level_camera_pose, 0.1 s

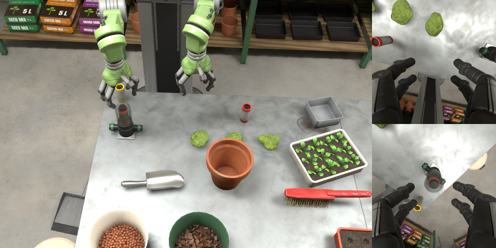R -204 1012 868, 0 100 0, -75 0 -66, 70, tips 18 -43 147, 18 43 147, -18 43 147, -18 -43 147. L 50 1022 923, 0 100 0, -97 0 -24, 70, tips 18 44 147, 18 -43 147, -18 -43 147, -18 43 147. Base. Camera 2110, 1 80 60, 100 -2 0
R449753467500600500425500434070t500500500i500500500m500500500r500500500 L512755481500600500403500476070t500500500i500500500m500500500r500500500 B500500500

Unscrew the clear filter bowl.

R449753468500600500425500434070 L512755481500600500403500476071
